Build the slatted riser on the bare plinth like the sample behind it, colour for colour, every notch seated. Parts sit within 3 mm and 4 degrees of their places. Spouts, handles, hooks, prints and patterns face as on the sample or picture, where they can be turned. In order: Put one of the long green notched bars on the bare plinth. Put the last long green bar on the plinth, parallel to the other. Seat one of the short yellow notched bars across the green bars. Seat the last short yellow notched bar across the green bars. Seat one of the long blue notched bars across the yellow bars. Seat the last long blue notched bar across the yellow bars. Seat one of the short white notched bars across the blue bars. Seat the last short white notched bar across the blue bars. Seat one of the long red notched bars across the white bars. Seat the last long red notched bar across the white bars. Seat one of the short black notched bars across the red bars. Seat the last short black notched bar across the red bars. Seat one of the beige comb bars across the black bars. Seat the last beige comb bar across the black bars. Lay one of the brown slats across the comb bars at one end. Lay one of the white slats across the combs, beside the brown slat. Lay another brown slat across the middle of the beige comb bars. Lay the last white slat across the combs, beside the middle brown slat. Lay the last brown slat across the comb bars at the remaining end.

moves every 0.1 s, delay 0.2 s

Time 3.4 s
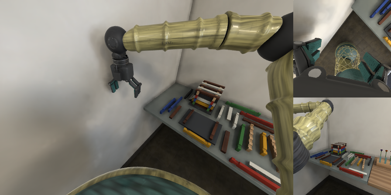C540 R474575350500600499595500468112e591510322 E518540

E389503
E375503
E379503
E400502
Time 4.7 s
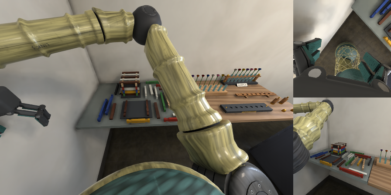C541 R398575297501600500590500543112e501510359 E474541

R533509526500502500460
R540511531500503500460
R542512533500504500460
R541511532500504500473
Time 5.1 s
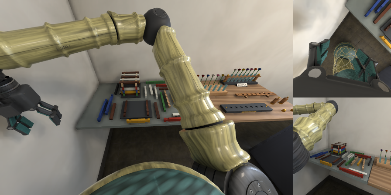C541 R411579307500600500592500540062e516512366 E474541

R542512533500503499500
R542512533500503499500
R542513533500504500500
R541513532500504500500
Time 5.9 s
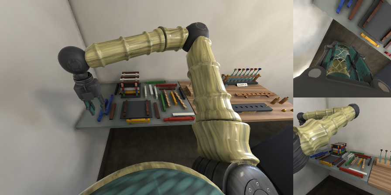C541 R447590335500600500595500531035e561524376 E474541

R542514533501504499500
R541514532501503500500e550521496
R540514532500503500500e549523495
R540515532500504499500e547522493
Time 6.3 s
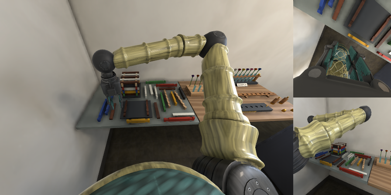C541 R466596349500600500597500525035e584532375 E474541

R541515532500504499500
R541515532501504499500
R540515532501504500500
R540517532501503500500
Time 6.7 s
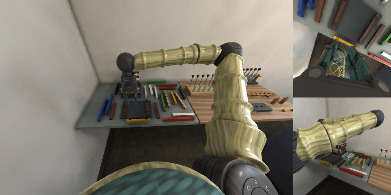C541 R483603363500600499598500520035e604541370 E474541

R540517532500503499500
R540517531500504499500e535523484
R539518531501504499500
R540519531501504499500
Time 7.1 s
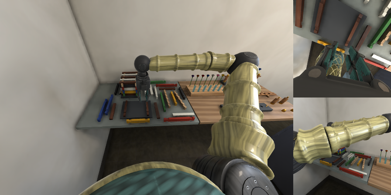C541 R501610377500600499599501515035e621551363 E474541

R539519531501503500500
R538520530501503500500
R538522530500504499500
R538524530500504499500
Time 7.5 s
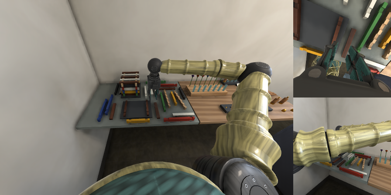C541 R518619390499600500600501510035e634559355 E474541

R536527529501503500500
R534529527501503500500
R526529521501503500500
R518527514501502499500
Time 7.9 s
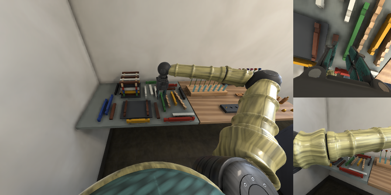C541 R534630403499600499600501504035e642565348 E474541

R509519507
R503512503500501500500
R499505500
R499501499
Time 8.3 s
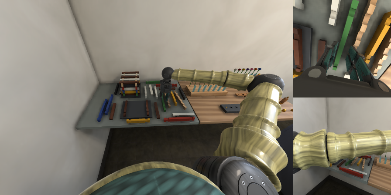C541 R540640407500600499600500502035e643567347 E474541

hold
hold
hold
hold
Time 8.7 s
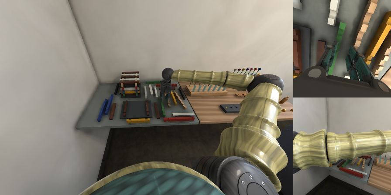C541 R540640407499600500600501502035e643567347 E474541

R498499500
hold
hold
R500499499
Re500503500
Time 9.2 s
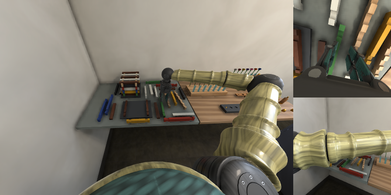C541 R539640407500600500600501502035e643567347 E474541

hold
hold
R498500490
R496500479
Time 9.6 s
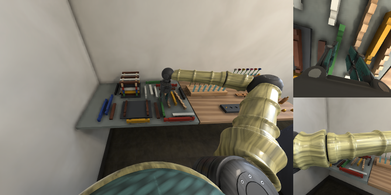C541 R539640407500600499600500502035e643568347 E474541

R494499469501499500500
R493499465
R494499470
R495499478
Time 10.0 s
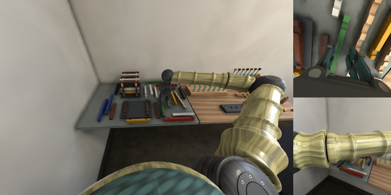C541 R538640397500600500600500503035e646569344 E474541

R497500485
R498500490
R499500495
hold
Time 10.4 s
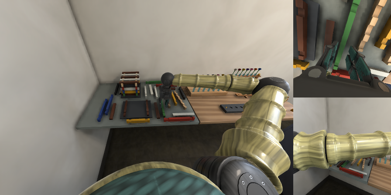C541 R536640388500600501600500503035e647569343 E474541

hold
hold
R499501503
R499502507
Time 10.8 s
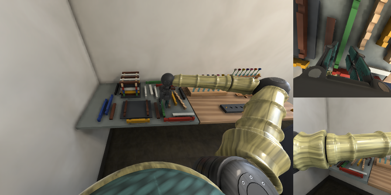C541 R536640387500600500600500503035e647569343 E474541

R499504508
R500505507
R499505506
R499506505
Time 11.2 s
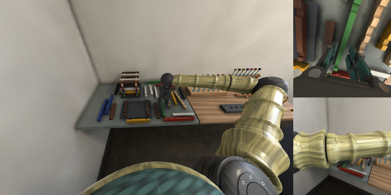C541 R536642391500600500600500503035e646569344 E474541

R499507503500500499500
R500508501
R500509500
R500509499
